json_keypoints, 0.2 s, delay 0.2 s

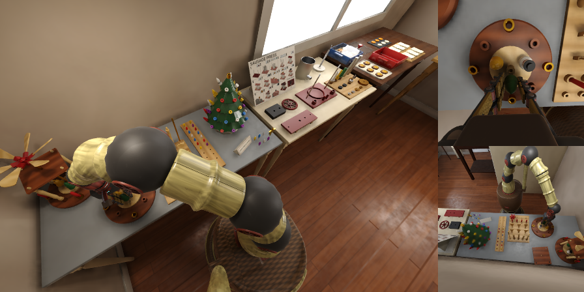R 403 499 821, 0 -1 -100, 17 -98 1, 31. Base. Camera 40 171 1589, 50 -21 -84, -38 -92 1
{"arm": {"points": [403.2, 499.8, 940.5, 398.2, 524.2, 820.4, 407.1, 473.8, 820.7]}, "base": [0.0, 0.0, 0.000]}

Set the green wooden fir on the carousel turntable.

{"arm": {"points": [393.6, 497.3, 937.5, 391.4, 506.4, 817.4, 394.9, 486.7, 817.6]}, "base": [-0.1, -0.1, 0.000]}
